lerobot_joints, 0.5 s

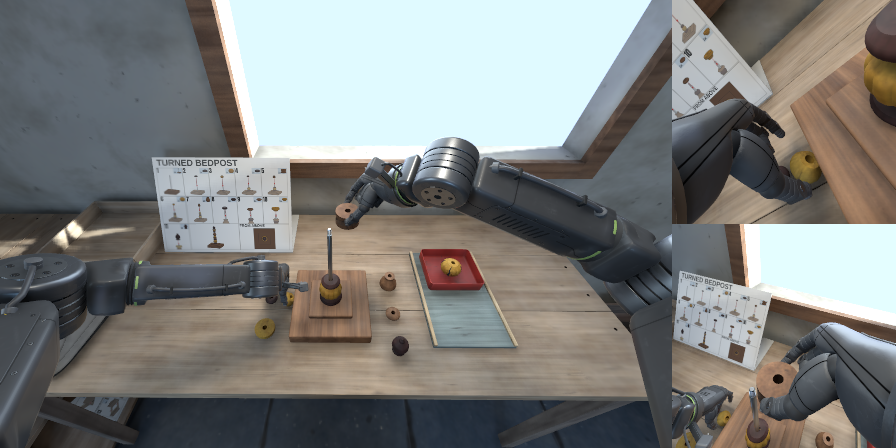R joints 78 42 -68 117 61 -65 85, 520 -24 1119, -2 57 -82, 100 4 0, 26, tips 13 12 105, 13 64 105, 5 38 53, -8 35 47, -18 35 43. L joints 75 38 -108 101 32 -59 92, 535 132 835, -2 -4 -100, -100 -7 3, 39, tips 13 -4 105, 12 -75 105, 5 -36 62, -8 -34 55, -17 -33 50. Torso joints 756. Base. Head 0 42. Camera 138 -1 1433, 74 0 -67, 0 -100 0
{"right_j1.pos": 78.1, "right_j2.pos": 42.2, "right_j3.pos": -67.8, "right_j4.pos": 116.9, "right_j5.pos": 60.7, "right_j6.pos": -65.1, "right_j7.pos": 84.9, "right_grip.pos": 33, "right_thumb_x.pos": 12.7, "right_thumb_y.pos": 12.1, "right_thumb_z.pos": 104.6, "right_index_x.pos": 12.6, "right_index_y.pos": 64.3, "right_index_z.pos": 105.3, "right_middle_x.pos": 5.2, "right_middle_y.pos": 37.6, "right_middle_z.pos": 53.2, "right_ring_x.pos": -8.5, "right_ring_y.pos": 35.2, "right_ring_z.pos": 47.4, "right_little_x.pos": -18.1, "right_little_y.pos": 34.8, "right_little_z.pos": 42.7, "left_j1.pos": 75.2, "left_j2.pos": 38.4, "left_j3.pos": -108.2, "left_j4.pos": 101.0, "left_j5.pos": 32.2, "left_j6.pos": -58.7, "left_j7.pos": 92.0, "left_grip.pos": 48, "left_thumb_x.pos": 12.5, "left_thumb_y.pos": -4.0, "left_thumb_z.pos": 104.7, "left_index_x.pos": 12.3, "left_index_y.pos": -74.6, "left_index_z.pos": 105.4, "left_middle_x.pos": 5.3, "left_middle_y.pos": -36.1, "left_middle_z.pos": 61.9, "left_ring_x.pos": -8.2, "left_ring_y.pos": -33.5, "left_ring_z.pos": 55.5, "left_little_x.pos": -17.3, "left_little_y.pos": -32.8, "left_little_z.pos": 50.1, "t1.pos": 756.2, "forward.pos": 0.0, "left.pos": 0.0, "turn_left.pos": 0.0, "pan.pos": 0.0, "tilt.pos": 42.1}

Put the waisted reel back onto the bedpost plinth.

{"right_j1.pos": 77.0, "right_j2.pos": 36.1, "right_j3.pos": -69.6, "right_j4.pos": 115.3, "right_j5.pos": 55.2, "right_j6.pos": -66.2, "right_j7.pos": 88.9, "right_grip.pos": 14, "right_thumb_x.pos": 13.7, "right_thumb_y.pos": 26.8, "right_thumb_z.pos": 102.6, "right_index_x.pos": 14.4, "right_index_y.pos": 50.0, "right_index_z.pos": 103.4, "right_middle_x.pos": 5.2, "right_middle_y.pos": 37.6, "right_middle_z.pos": 53.1, "right_ring_x.pos": -8.8, "right_ring_y.pos": 34.5, "right_ring_z.pos": 48.2, "right_little_x.pos": -17.8, "right_little_y.pos": 34.8, "right_little_z.pos": 42.6, "left_j1.pos": 75.2, "left_j2.pos": 38.6, "left_j3.pos": -108.2, "left_j4.pos": 101.2, "left_j5.pos": 32.2, "left_j6.pos": -58.8, "left_j7.pos": 92.0, "left_grip.pos": 49, "left_thumb_x.pos": 12.6, "left_thumb_y.pos": -3.6, "left_thumb_z.pos": 104.7, "left_index_x.pos": 12.4, "left_index_y.pos": -74.8, "left_index_z.pos": 105.4, "left_middle_x.pos": 5.4, "left_middle_y.pos": -36.1, "left_middle_z.pos": 62.0, "left_ring_x.pos": -8.3, "left_ring_y.pos": -33.6, "left_ring_z.pos": 54.8, "left_little_x.pos": -17.0, "left_little_y.pos": -32.8, "left_little_z.pos": 50.2, "t1.pos": 756.2, "forward.pos": -0.1, "left.pos": 0.2, "turn_left.pos": 0.0, "pan.pos": -0.1, "tilt.pos": 42.1}
